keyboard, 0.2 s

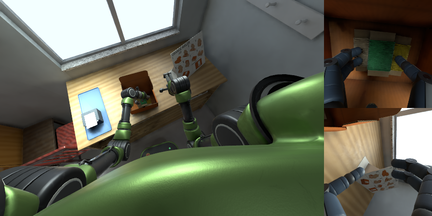R 30 595 473, -31 45 84, -16 -89 42, 48, tips 0 -33 129, 12 32 131, -12 32 131. L -168 826 440, -7 98 20, 94 0 34, 66, tips 0 43 146, 12 -41 146, -12 -40 147. Base. Camera 1645, 0 91 41, 100 0 0

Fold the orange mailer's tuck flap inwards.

R> a38 r3 x1 L> d1 r16 s1 i3 j1
